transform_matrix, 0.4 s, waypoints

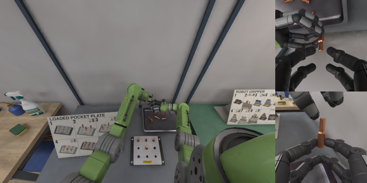R 599 -268 110, 56 78 -26, 82 -56 9, 8, tips 18 -12 146, 18 13 146, -18 5 145, -18 -5 145. L 612 -242 189, 33 -51 -79, 57 78 -26, 19, tips 18 17 147, 18 -18 146, -18 -17 146, -18 18 146. Base. Camera 114 -25 773, 70 -19 -68, -27 -96 0
right matrix: 0.075 0.823 0.564 0.599 0.267 -0.561 0.783 -0.268 0.961 0.092 -0.262 0.110; gripper: 0.008; thumb: 0.018 -0.012 0.146; index: 0.018 0.013 0.146; middle: -0.018 0.005 0.145; ring: -0.018 -0.005 0.145
left matrix: -0.754 0.566 0.334 0.612 0.361 0.782 -0.509 -0.242 -0.549 -0.263 -0.793 0.189; gripper: 0.019; thumb: 0.018 0.017 0.147; index: 0.018 -0.018 0.146; middle: -0.018 -0.017 0.146; ring: -0.018 0.018 0.146
base: 0.000 0.000 0.000

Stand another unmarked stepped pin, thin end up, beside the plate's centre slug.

right matrix: 0.075 0.823 0.563 0.599 0.267 -0.561 0.784 -0.268 0.961 0.092 -0.262 0.110; gripper: 0.000; thumb: 0.018 0.007 0.136; index: 0.017 -0.015 0.132; middle: -0.018 -0.020 0.130; ring: -0.018 0.020 0.130
left matrix: -0.754 0.565 0.334 0.621 0.357 0.780 -0.515 -0.254 -0.551 -0.269 -0.790 0.170; gripper: 0.011; thumb: 0.018 0.012 0.147; index: 0.018 -0.013 0.146; middle: -0.018 -0.013 0.146; ring: -0.018 0.014 0.146
